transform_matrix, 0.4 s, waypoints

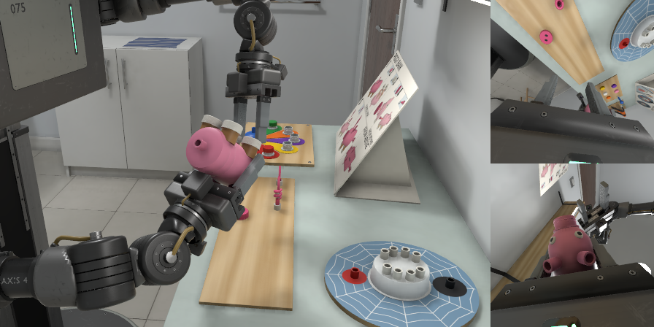R 570 -103 999, 23 88 42, -97 26 0, 65. L 539 39 982, 8 -36 -93, 83 -50 26, 54. Camera 832 -777 1305, -32 86 -40, 94 35 1
right matrix: 0.104 -0.967 0.233 0.570 0.409 0.255 0.876 -0.103 -0.907 0.004 0.422 0.999; gripper: 0.065
left matrix: 0.556 0.827 0.082 0.539 0.791 -0.497 -0.356 0.039 -0.254 0.263 -0.931 0.982; gripper: 0.054

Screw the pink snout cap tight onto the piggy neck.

right matrix: 0.103 -0.967 0.234 0.570 0.409 0.255 0.876 -0.103 -0.907 0.005 0.422 0.999; gripper: 0.055
left matrix: -0.191 0.981 0.033 0.519 0.974 0.193 -0.121 0.074 -0.125 0.009 -0.992 0.917
